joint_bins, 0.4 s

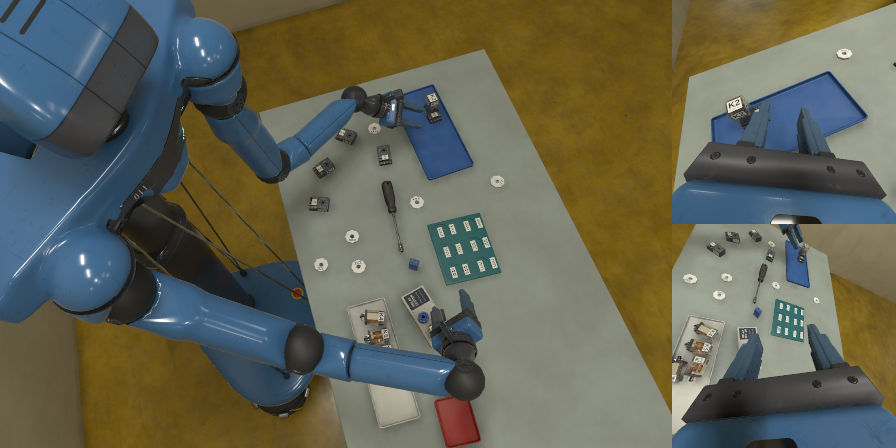R joints -6 45 56 55 -105 53, 629 17 1106, -23 77 -60, 62 59 52, 64. L joints 65 2 87 47 -52 97, 411 613 911, 78 30 -55, 15 -94 -30, 40. Torso joints 776. Base. Camera 588 -339 2294, -20 36 -91, 95 31 -9

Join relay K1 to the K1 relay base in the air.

128 128 128 128 128 128 173 120 117 144 128 107 80 109 128 128 128 128
